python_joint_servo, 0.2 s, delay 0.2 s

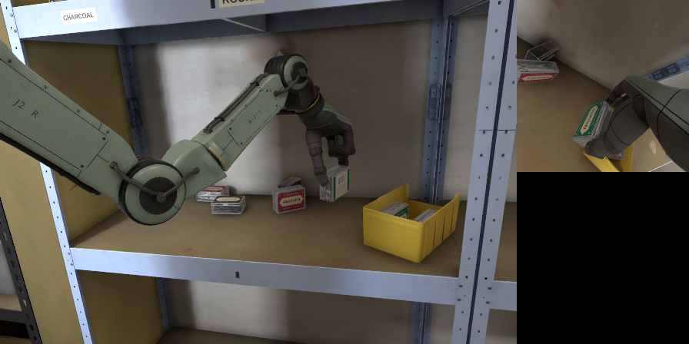R joints 39 36 88 -3 -85 -20, 620 -446 149, -11 -23 -97, 91 -42 0, 56, tips 20 4 149, 19 105 150, 8 54 76, -13 52 68. Torso joints 543. Camera -187 -482 397, 92 25 -29, 24 -97 -6
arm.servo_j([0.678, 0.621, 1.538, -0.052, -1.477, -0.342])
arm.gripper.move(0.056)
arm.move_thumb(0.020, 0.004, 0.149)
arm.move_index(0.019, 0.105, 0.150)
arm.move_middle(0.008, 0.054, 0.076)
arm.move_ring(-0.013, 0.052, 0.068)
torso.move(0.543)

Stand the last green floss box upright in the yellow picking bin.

arm.servo_j([0.789, 0.772, 1.310, -0.036, -1.389, -0.372])
arm.gripper.move(0.041)
arm.move_thumb(0.020, 0.017, 0.149)
arm.move_index(0.021, 0.093, 0.150)
arm.move_middle(0.008, 0.053, 0.076)
